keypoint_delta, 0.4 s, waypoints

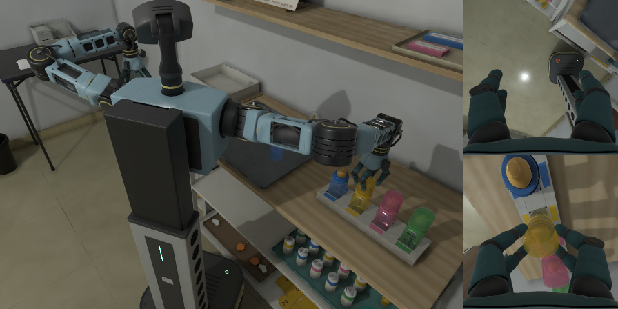R 457 733 773, 1 100 0, 93 -1 37, 37, tips 20 -26 130, 19 28 131, -19 28 131, -19 -26 130. L -395 605 1218, 0 100 0, 94 0 -34, 112, tips 19 66 131, 19 -66 131, -19 -66 131, -19 66 131. Base. Camera 893, 0 62 78, 100 0 0

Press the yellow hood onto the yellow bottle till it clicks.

R503494500513499506483501494t499524492i500461481m500461482r500538483 L504498500500500500500500500 B500500500
